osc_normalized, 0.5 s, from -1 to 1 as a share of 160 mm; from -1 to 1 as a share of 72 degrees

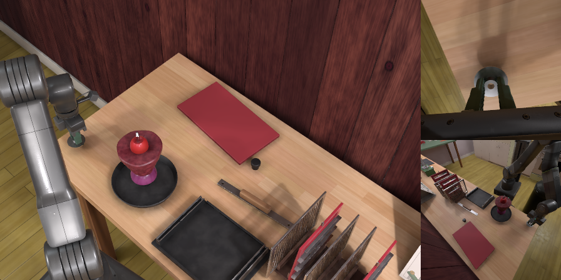R 414 360 48, 0 0 -100, -32 -95 0, 19. Base. Camera -244 -587 1420, 51 34 -79, 56 -83 0

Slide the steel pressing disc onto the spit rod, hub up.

[0.017, -0.359, 0.546, 0.000, 0.000, 0.019, 1.00, 0.000, 0.000, 0.000]
